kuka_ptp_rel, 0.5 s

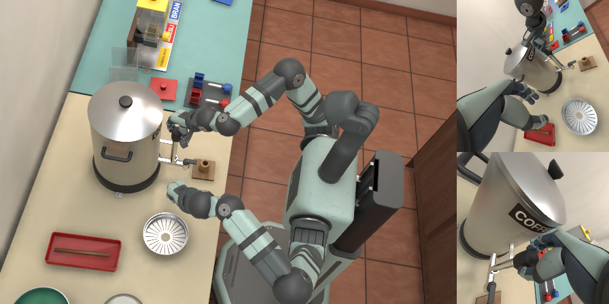R joints 149 -2 48 94 68 -24 26, 518 -81 261, 0 0 -100, 82 -58 0, 32, tips 12 18 104, 21 62 106, 5 63 106, -8 36 48. L joints 166 45 42 109 43 -39 -59, 447 187 341, 0 0 -100, -70 71 0, 32, tips 12 -17 105, 20 -62 106, 5 -62 105, -8 -34 55. Torso joints 644. Base. Camera 392 804 1612, -3 -54 -84, -97 -19 15

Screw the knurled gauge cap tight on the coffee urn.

R: PTP_REL {A1 1.65, A2 20.77, A3 -2.23, A4 11.50, A5 -25.70, A6 9.82, A7 -42.72}
R: GRIP(38.6)
R: SET_thumb({thumb_x 0.0, thumb_y -1.7, thumb_z 0.0})
R: SET_index({index_x -1.2, index_y 3.4, index_z 0.1})
R: SET_middle({middle_x 0.0, middle_y 2.0, middle_z -0.4})
R: SET_ring({ring_x 0.0, ring_y -2.0, ring_z 6.4})
L: PTP_REL {A1 -0.10, A2 -0.05, A3 -0.08, A4 -0.28, A5 -0.02, A6 -0.14, A7 -0.17}
